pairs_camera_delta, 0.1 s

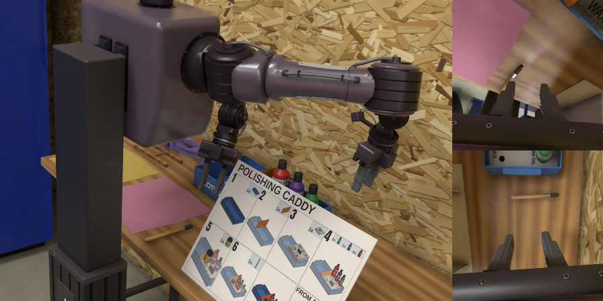R 335 82 1476, -22 83 52, 74 -21 64, 40. L -46 101 1641, -31 95 -4, 90 28 -33, 36. Base. Camera 846, 8 -92 -39

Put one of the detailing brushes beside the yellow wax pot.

R: position x=+0 y=+0 z=+0 | L: position x=-15 y=+14 z=-8 rotation rx=-2.1 ry=+6.6 rz=+3.4
